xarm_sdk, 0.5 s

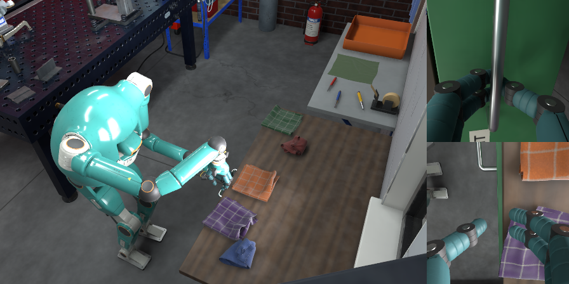R 562 17 856, 1 0 -100, 100 0 1, 26, tips 0 -22 146, 12 21 147, -12 21 147. L 539 200 676, 98 -4 -19, -19 0 -98, 0, tips 0 4 142, 12 -2 144, -12 -2 143. Base. Camera 1000 -872 2078, -32 64 -70, 91 42 -4
right.set_servo_cartesian([562.5, 17.4, 855.8, 179.6, -0.3, 89.9])
right.set_gripper_position(174)
right.move_thumb(0.0, -22.0, 145.7)
right.move_index(11.5, 21.0, 146.6)
right.move_middle(-11.5, 20.8, 146.7)
left.set_servo_cartesian([538.6, 200.3, 675.8, -101.2, -0.7, -92.0])
left.set_gripper_position(0)
left.move_thumb(0.0, 3.5, 142.2)
left.move_index(11.5, -2.1, 143.6)
left.move_middle(-11.5, -2.2, 143.3)
base.move(0.0, 0.0, 0.0)

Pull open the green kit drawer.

right.set_servo_cartesian([562.1, 17.3, 856.1, 179.6, -0.3, 89.9])
right.set_gripper_position(176)
right.move_thumb(0.0, -21.9, 145.7)
right.move_index(11.5, 20.7, 146.6)
right.move_middle(-11.5, 20.1, 146.6)
left.set_servo_cartesian([523.4, 200.6, 677.9, -100.9, -0.7, -92.0])
left.move_thumb(0.0, -11.6, 132.9)
left.move_index(11.5, 9.6, 137.5)
left.move_middle(-11.5, 8.6, 137.4)
base.move(0.1, 0.0, 0.0)
